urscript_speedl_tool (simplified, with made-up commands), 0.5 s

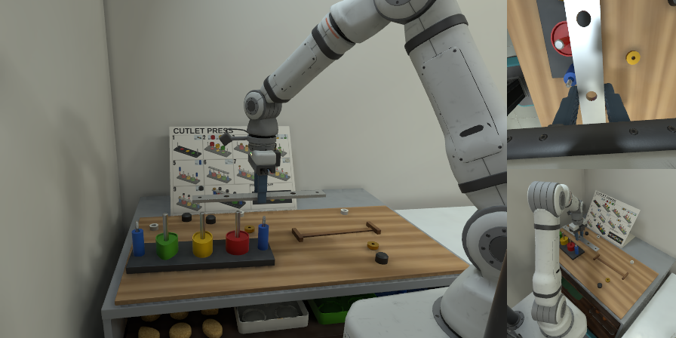R 25 310 812, 1 100 0, -18 0 98, 32. Base. Camera 469, 1 29 96, 100 -3 0

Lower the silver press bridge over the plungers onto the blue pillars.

speedl(in_tool([0.240, -0.051, -0.031, 0.00, 0.00, 0.06]), a=5)
rq_move(207)
set_base([0.000, 0.000, 0.000])
